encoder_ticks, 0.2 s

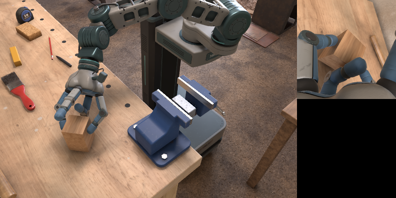R joints 10 102 58 52 -53 23 70, 236 -673 961, 54 -62 -56, -76 -66 0, 55, tips 0 -37 157, 126 0 136, 0 37 159, 23 0 98. Torso joints 543. Camera 705 -791 1549, -53 42 -74, 63 78 0
2164,3205,2706,2645,1441,2315,2850,55,0,-37,157,126,0,136,0,37,159,23,0,98,543

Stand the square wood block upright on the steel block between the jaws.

2141,3223,2642,2665,1443,2332,2884,41,0,-30,155,126,0,136,0,26,156,23,0,98,543
